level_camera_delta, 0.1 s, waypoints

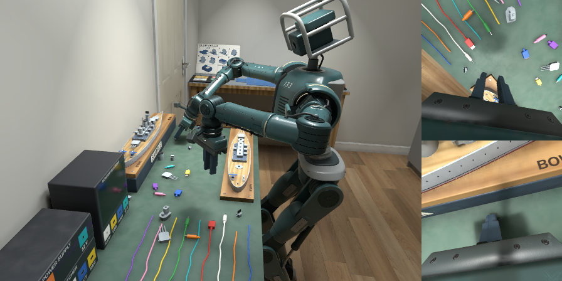R -151 628 1410, -52 85 6, 12 0 99, 0. L 12 502 877, -1 100 0, -55 0 83, 25. Base. Camera 655, 1 42 91, 100 -3 0

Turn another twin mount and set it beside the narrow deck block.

R501488501500507497500 L500500500 B500499500
